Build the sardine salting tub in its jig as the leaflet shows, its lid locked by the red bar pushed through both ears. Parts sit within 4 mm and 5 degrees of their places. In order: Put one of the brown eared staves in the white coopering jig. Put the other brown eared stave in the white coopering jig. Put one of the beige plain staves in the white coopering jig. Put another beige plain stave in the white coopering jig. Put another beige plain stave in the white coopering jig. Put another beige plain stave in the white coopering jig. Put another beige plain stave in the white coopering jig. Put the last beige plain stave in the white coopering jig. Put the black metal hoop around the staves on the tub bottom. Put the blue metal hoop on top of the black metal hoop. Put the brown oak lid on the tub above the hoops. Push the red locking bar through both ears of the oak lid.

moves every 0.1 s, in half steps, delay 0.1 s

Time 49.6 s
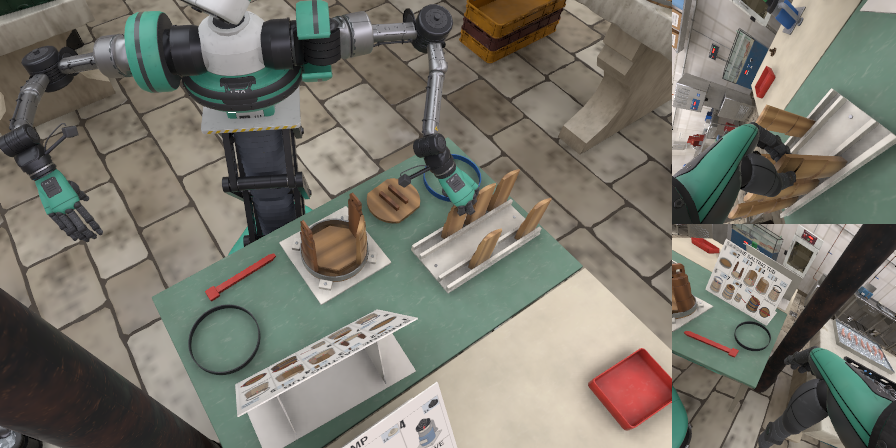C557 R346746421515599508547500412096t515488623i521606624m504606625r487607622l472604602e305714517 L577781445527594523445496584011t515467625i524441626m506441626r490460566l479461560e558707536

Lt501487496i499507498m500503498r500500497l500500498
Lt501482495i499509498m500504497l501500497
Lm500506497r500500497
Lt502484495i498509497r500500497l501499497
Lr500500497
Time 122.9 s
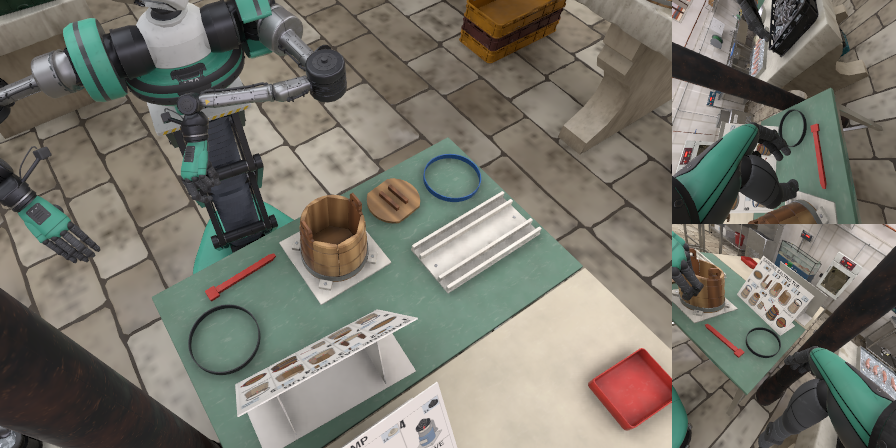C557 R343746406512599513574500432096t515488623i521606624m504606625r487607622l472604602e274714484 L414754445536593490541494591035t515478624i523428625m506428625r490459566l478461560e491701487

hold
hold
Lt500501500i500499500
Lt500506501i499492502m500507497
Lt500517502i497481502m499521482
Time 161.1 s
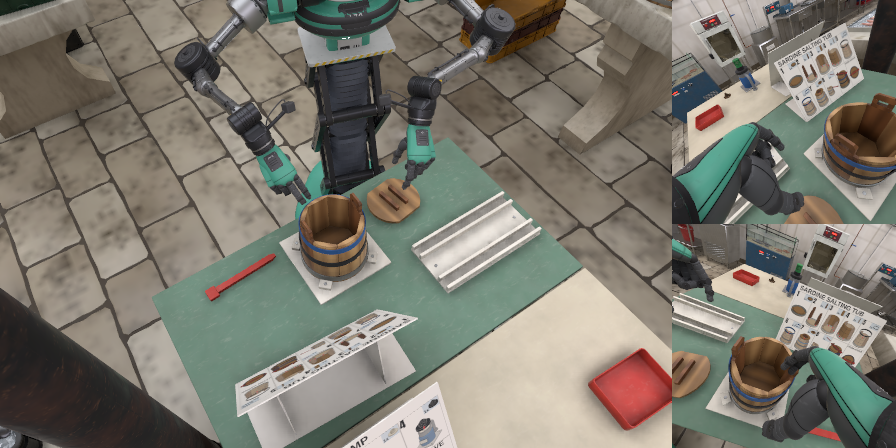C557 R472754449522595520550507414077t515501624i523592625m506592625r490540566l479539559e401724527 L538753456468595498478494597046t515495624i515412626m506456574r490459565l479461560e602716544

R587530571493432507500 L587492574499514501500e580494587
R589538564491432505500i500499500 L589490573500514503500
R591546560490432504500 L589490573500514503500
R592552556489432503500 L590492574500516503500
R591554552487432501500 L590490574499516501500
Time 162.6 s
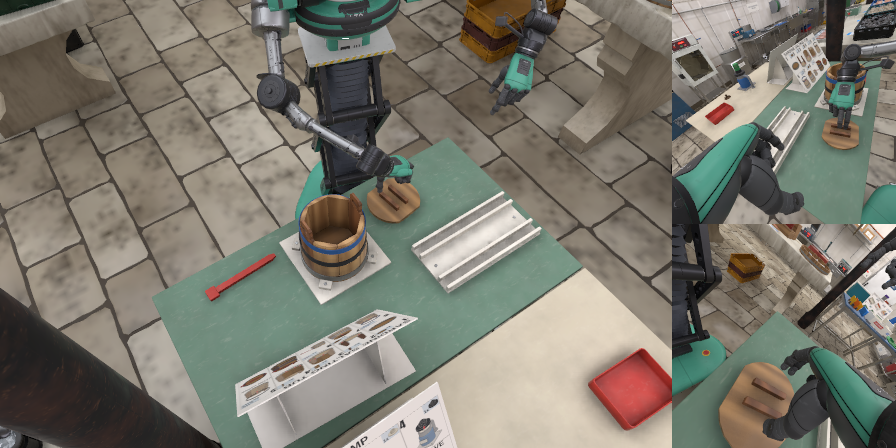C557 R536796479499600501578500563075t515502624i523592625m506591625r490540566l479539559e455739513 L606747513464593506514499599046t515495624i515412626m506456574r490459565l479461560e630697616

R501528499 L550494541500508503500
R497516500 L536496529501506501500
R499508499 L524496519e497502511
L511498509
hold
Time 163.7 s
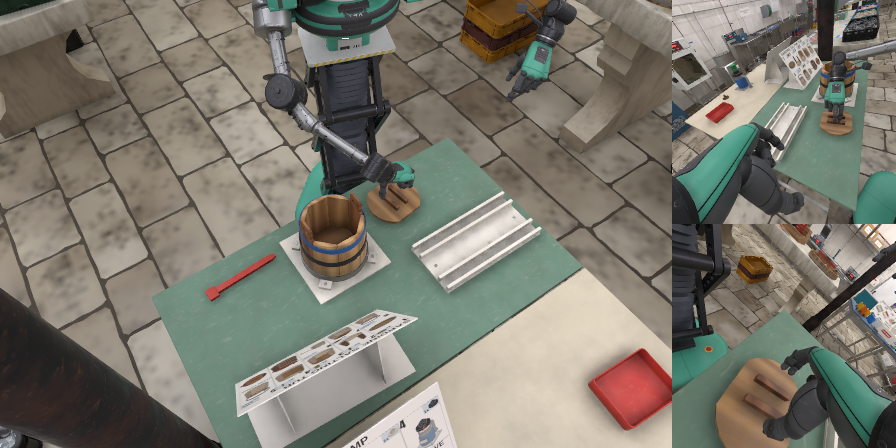C557 R537801479500600500575500566074t515502624i523591625m506591625r490540566l479539559e461740514 L616745521464593508520500598046t515495624i515412626m506456574r490459565l479461560e628694623

R504534496t500506500i500495500m500495500
R501542499t500505500i500495500m500495500
R500542500t500505500i500495500m500495500
R500532500t500505500i500495500m500495500
R500520500t500504500i500495500m500495500
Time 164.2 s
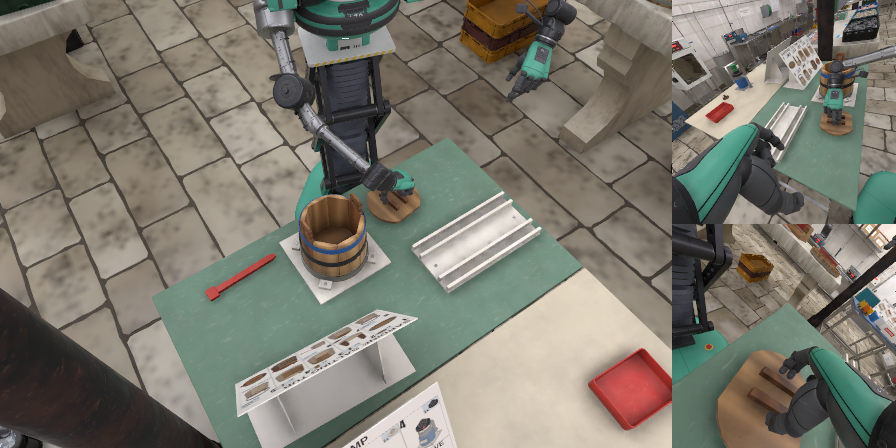C557 R538810478500600500575500566057t515511624i523583625m506583625r490540566l479539559e466740516 L616745521464593508520500598046t515495624i515412626m506456574r490459565l479461560e628694623

R500512500t500504500i500495500m500495500
Rt500504500i500495500m500495500
Rt500504500i500495500m500495500
Rt500499500i500495500m500495500
Rt500505500i500498500m500498500
Rt500514498i500495499m500495498r500500497l500500498
Rt501523496i499492499m500493498
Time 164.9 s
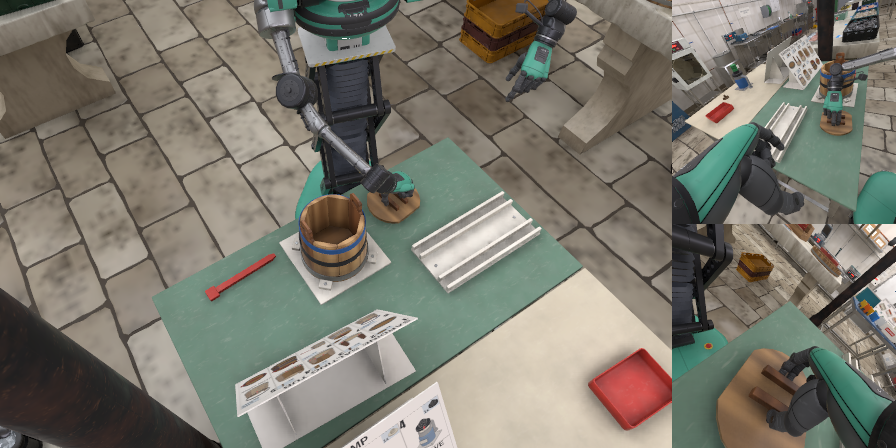C557 R538812478500600500575500566047t515514624i524576626m506576625r490540566l479539559e468740516 L616745521463593508520500598046t515495624i515412626m506456574r490459565l479461560e628694623

Rt501523496i499491499m500491498r500500497l501500497
Rt501523495i499488498m500489497r500500497
Rt502522496l501501498
Rr500500497l500500498
Rl500500498
Rr500501497l500500498
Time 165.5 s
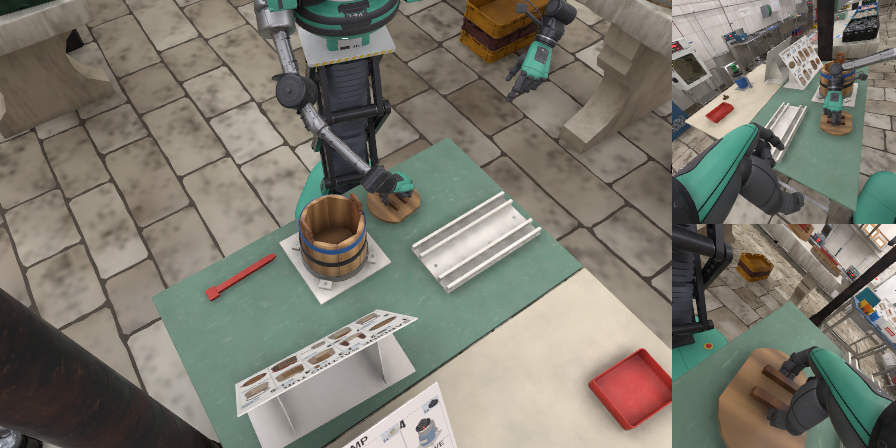C557 R538812478500600500575500566045t515516624i524576625m506576625r490540561l479540555e468740516 L616745521463593508520500598046t515495624i515412626m506456574r490459565l479461560e628694623

hold
R499496501r500501498l500501498
R499482501
R499458499r500501498l500501498e473492489
R499434496e468484484
R492412491500508500500
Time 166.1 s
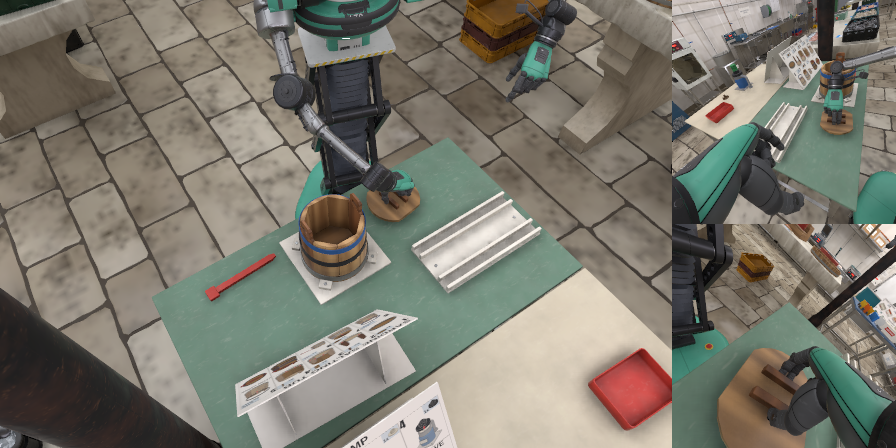C557 R538809478500600500575500566045t515516624i524576625m506576625r490541557l478541552e465740516 L616745521463593508520500598046t515495624i515412626m506456574r490459565l479461560e628694623

R483398485500522500500r500502499l500501500
R475390480500538500500
R472392477501548499500
R472392477501554499500
R471394475500556500500
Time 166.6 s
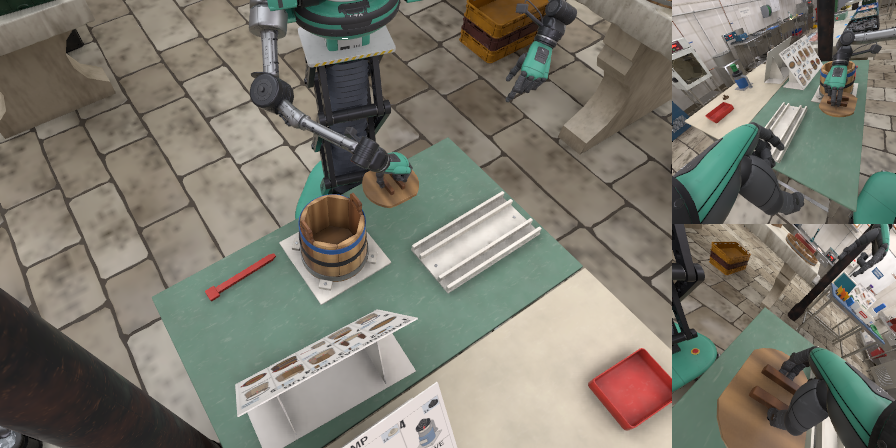C557 R533784474500600500588500547045t515516624i524576625m506576625r490543556l478542551e449737512 L616745521463593508520500598046t515495624i515412626m506456574r490459565l479461560e628694623

R470394471500558500500e441470493
R465398467501556499500e448466492
R461402462501556499500
R453410456501556501500
R445418448501556501500
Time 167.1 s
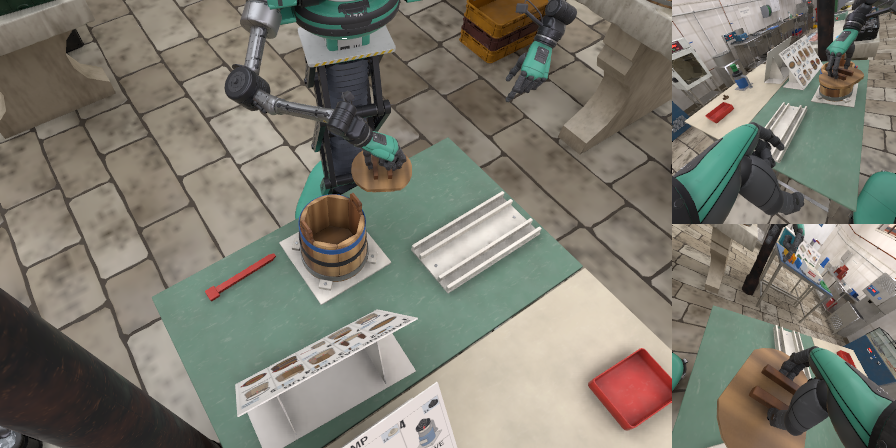C557 R525759466501600500600499499045t515516624i524576625m506576625r490543556l478542551e434730511 L616745521463593508520500598046t515495624i515412626m506456574r490459565l479461560e628694623

R438432441500556500500
R431448433500556500500
R428464428500556500500
R424488426500556500500
R424514429500556500500
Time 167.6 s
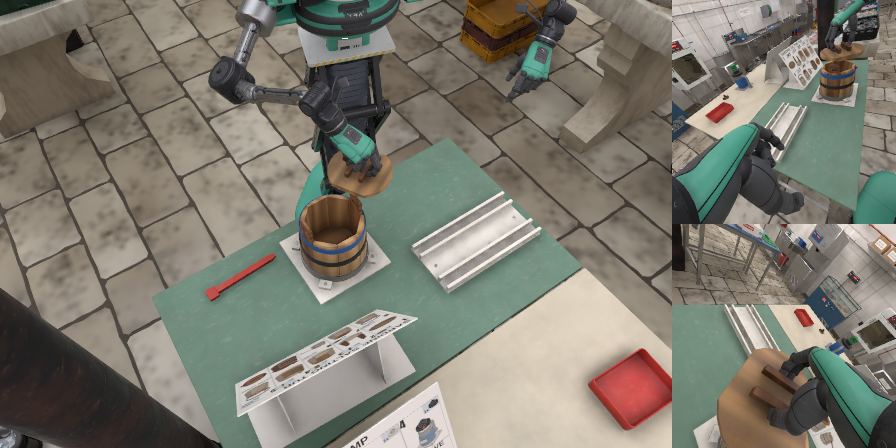C557 R509743450500600500587500451045t515516624i524576625m506576625r490543556l478542551e426723510 L616745521463593508520500598046t515495624i515412626m506456574r490459565l479461560e628694623

R429532435500552500500
R440540446499546501500
R457540461499538501500
R474538478499528501500
R488532490500516500500
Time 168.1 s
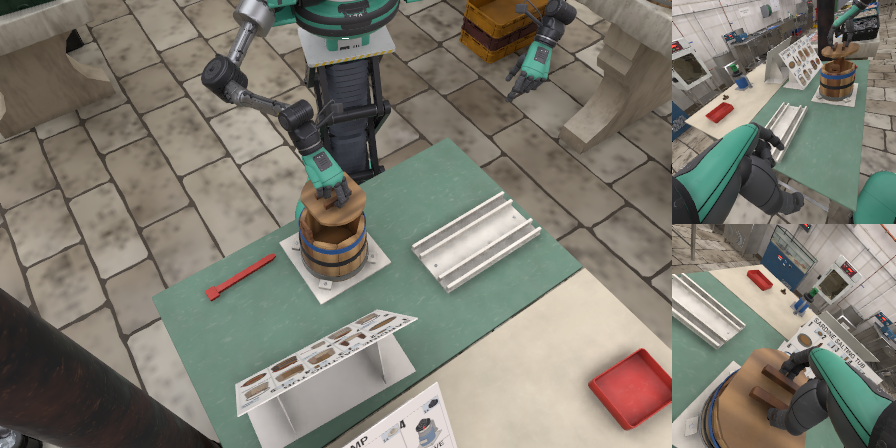C557 R492750435500600500558500419045t515516624i524576625m506576625r490543556l478542551e421724513 L616745521464593508520500598046t515495624i515412626m506456574r490459565l479461560e628694623

R494522497
R500512500499502501500
hold
R501500501
hold
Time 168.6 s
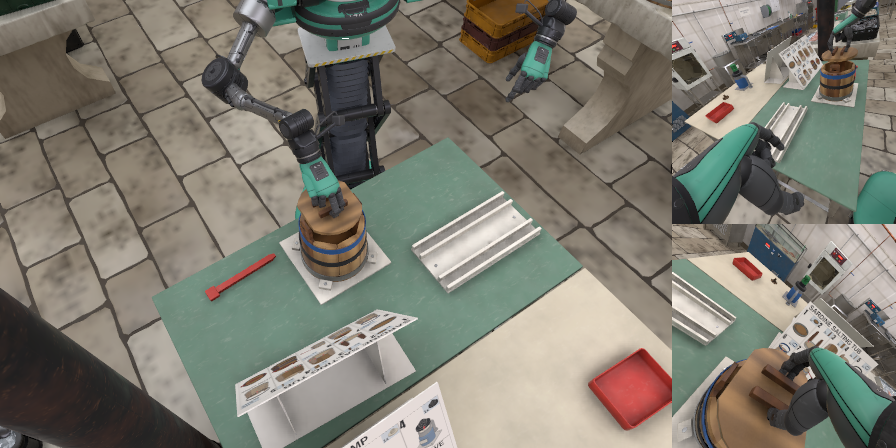C557 R491756433500600500552500414045t515516624i524576625m506576625r490543556l478542551e421726514 L616745521464593508520500598046t515495624i515412626m506456574r490459565l479461560e628694623

hold
R503502500501496499500
R506508500501492499500
R504516502e499500501
R501524501e496502504
R499528499t503523495
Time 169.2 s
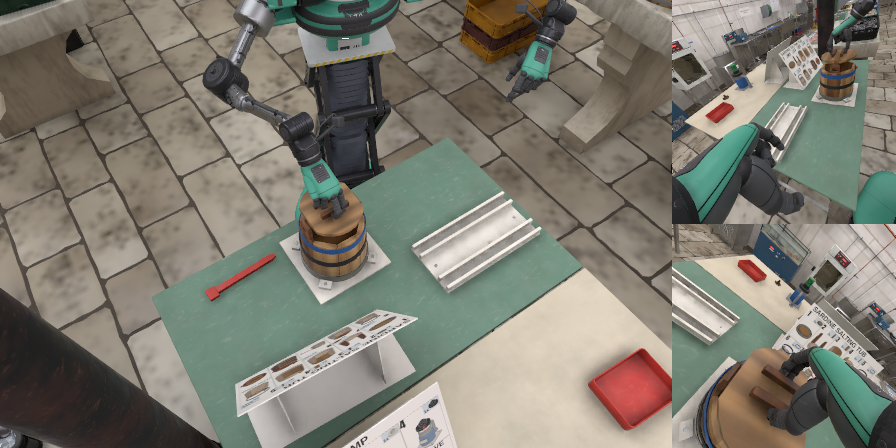C557 R492758433501600500555500416045t515516624i524576625m506576625r490543556l478542551e421726514 L616745521464593508520500598046t515495624i515412626m506456574r490459565l479461560e628694623

R499532501
R500532500
R500530503
R501520501
R500512500
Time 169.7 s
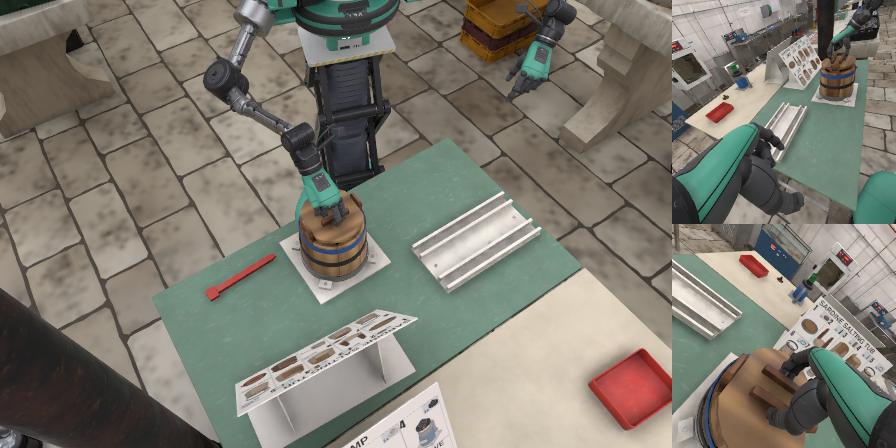C557 R492767433501600500555500416045t517516624i524576625m506576625r490543556l478542551e421729515 L616745521464593508520500598046t515495624i515412626m506456574r490459565l479461560e628694623

R500508500
R499508501
R499508501
R500506500
R500504500t501523496
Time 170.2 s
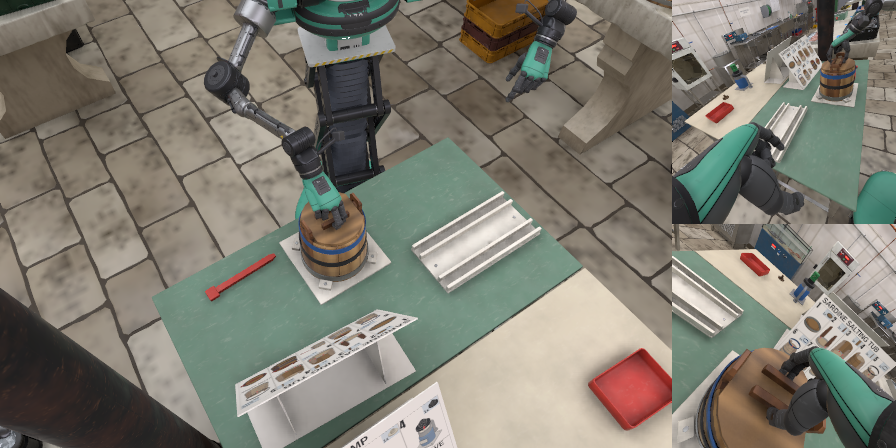C557 R492769433501600500555500416045t517516624i524576625m506576625r490543556l478542551e421730516 L616745521464593508520500598046t515495624i515412626m506456574r490459565l479461560e628694623

hold
hold
R500498500
hold
hold
hold
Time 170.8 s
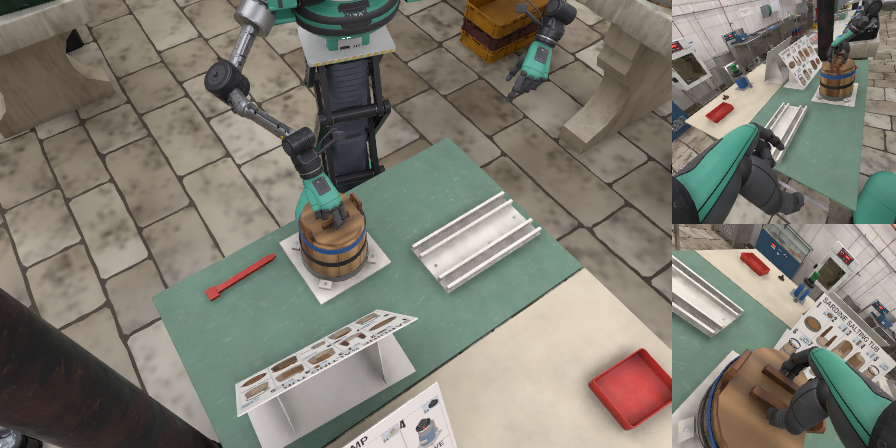C557 R492769433501600500555500416045t517516625i524576625m506575625r490543556l478542551e421730516 L616745521464593508520500598046t515495624i515412626m506456574r490459565l479461560e628694623

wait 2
Rt500523495m500490498
hold
Rt500522496i499489498
Rt500510499i499495500m500495499
Rt501500500i500501500m500500499
Rt500499500m500501500
Rt500499500i500502500m500502500
Rt500498500i500502500m500502500
Rt500497500i500503500m500503500
Rt500492500i500508500m500508500r500499502l500500502
Rt499491500i500510500m500511500r500498506l501498505
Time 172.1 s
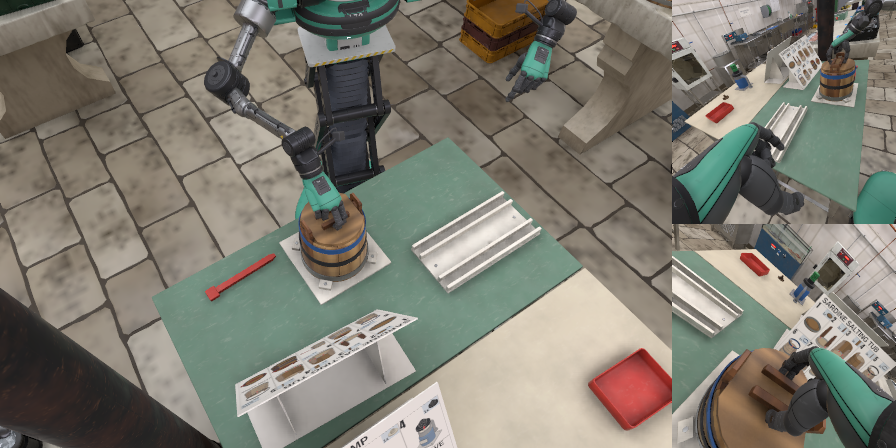C557 R492769433501600500555500416053t516512625i524580626m507580625r490543556l478542551e421730516 L616745521464593508520500598046t515495624i515412626m506456574r490459565l479461560e628694623

Rr500499504l501497505
Rr500497504l501498505
Rr500498504l500500502
Rl500500502
Rl500500502
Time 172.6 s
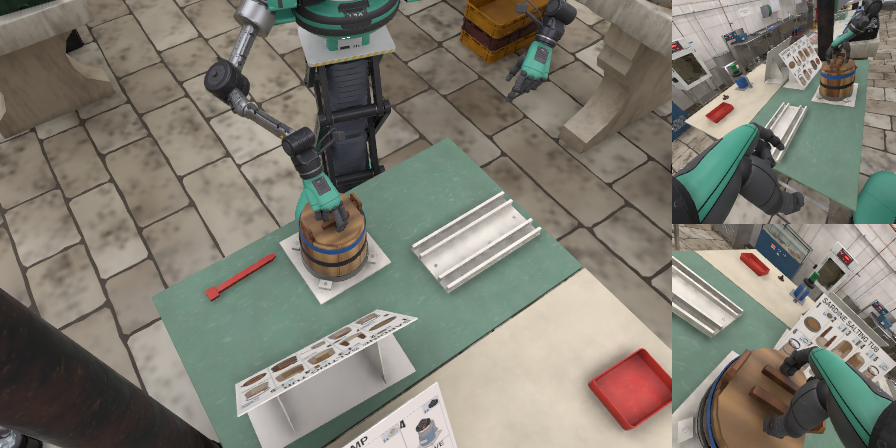C557 R492769433501600500555500416071t515504625i524589626m507590625r490539563l478540558e421730516 L616745521464593508520500598046t515495624i515412626m506456574r490459565l479461560e628694623

Rr500501502
R500494500
R500484500
R500466500
R500450500
R499440501
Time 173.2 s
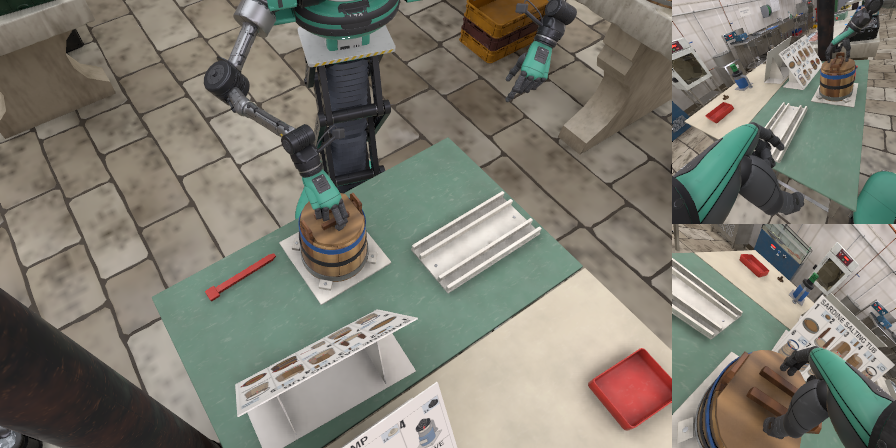C557 R492766433501600500555500416071t515504625i524589626m507590625r490540566l478539559e421729515 L616745521464593508520500598046t515495624i515412626m506456574r490459565l479461560e628694623

R500440503
R501452501
R500468500
R500484500
R500492500
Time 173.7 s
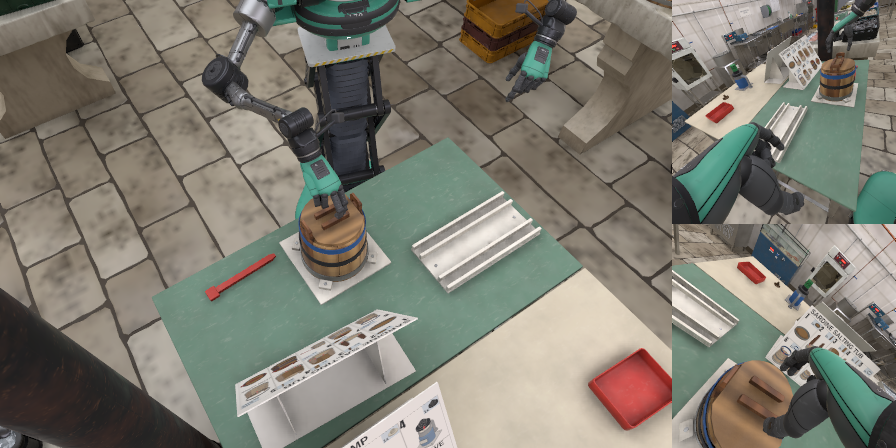C557 R491753433501600500555500416071t515504625i524589626m507590625r490540566l478539559e421725513 L616745521463593508520500598046t515495624i515412626m506456574r490459565l479461560e628694623

hold
hold
hold
B501498505
B504491519
B508483536
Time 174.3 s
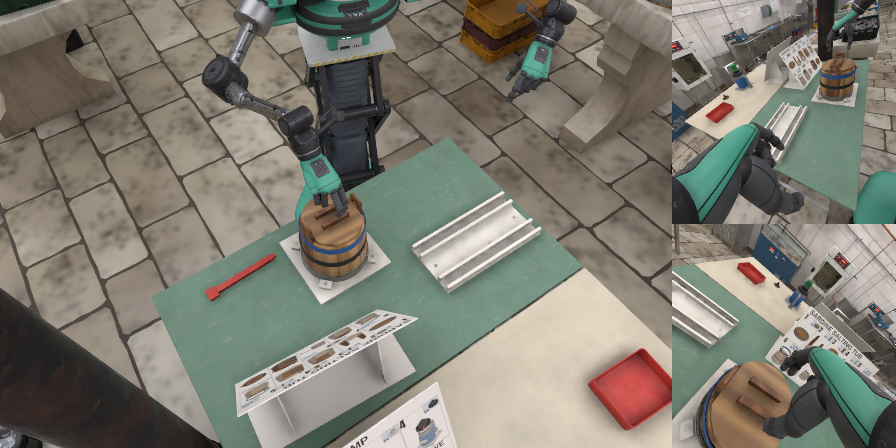C557 R492752433501600500555500416071t515504625i524589626m507590625r490540566l478539559e421725513 L616745522463593507520500598046t515495624i515412626m506456574r490459565l479461560e628694624

L494498497500500500500 B512476552
B514472562
B515469567
B514471565
B513475557
